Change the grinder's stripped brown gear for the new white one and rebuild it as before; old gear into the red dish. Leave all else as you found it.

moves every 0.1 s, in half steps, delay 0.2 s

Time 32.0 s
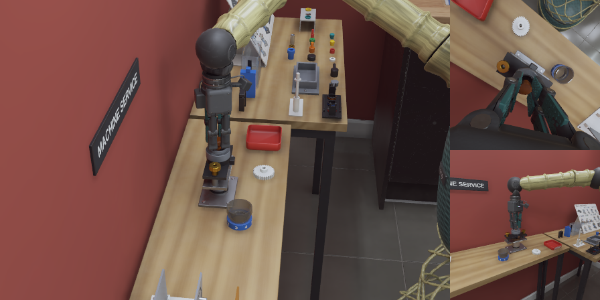C534 R494705574500600501536501407021e562636672

hold
hold
R500480494500500500500
R499462489
R497458474499512502500
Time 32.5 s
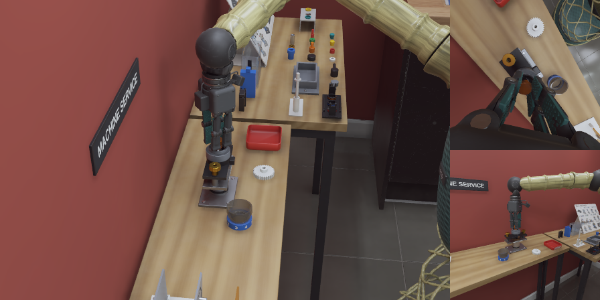C534 R494704575500600501549500413021e562637672

R493474459499526502500e489482466
R483502433500544500500e473486439
R477526409500558500500e463490417
R477542396499566502500e460492404
R477550396499568502500e461496400
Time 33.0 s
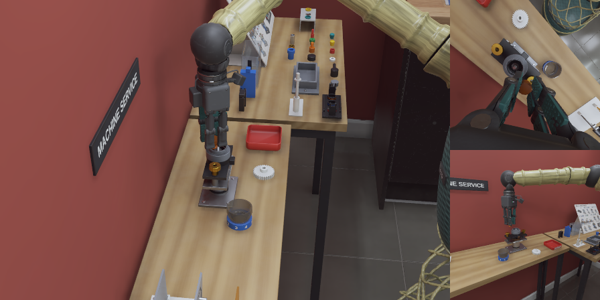C534 R491701560500600500521500402021e557632659

R476558398499568502500e463504401
R476564400499566502500e465510399
R477568402499564504500e467516400
R478570407499562504500e471520403
R480572414499556502500e473526408
